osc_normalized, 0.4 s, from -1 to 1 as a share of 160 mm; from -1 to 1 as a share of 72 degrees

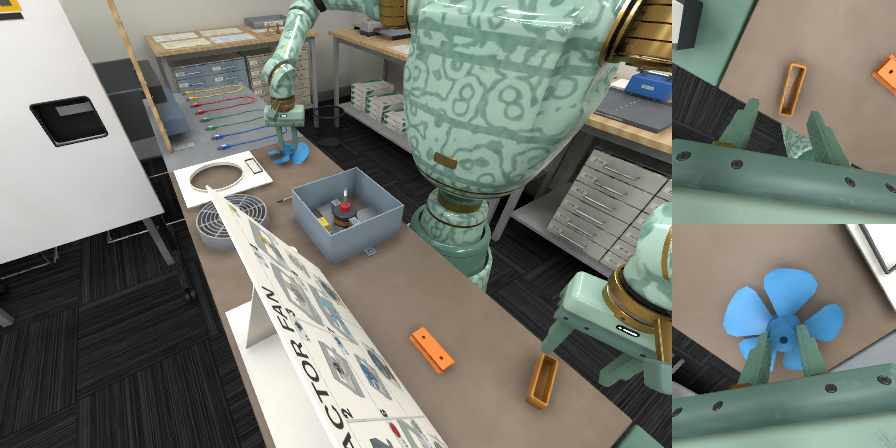R 280 -453 33, 0 0 -100, 75 -67 -1, 29. L 407 371 89, 0 0 -100, 16 -99 0, 56. Base. Camera 759 293 491, -50 -55 -67, -74 68 -1

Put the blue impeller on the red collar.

[0.003, -0.001, 0.176, 0.001, 0.002, 0.001, 0.99, 0.000, 0.000, 0.000, 0.000, 0.000, 0.000, -0.02, 0.000, 0.000, 0.000]
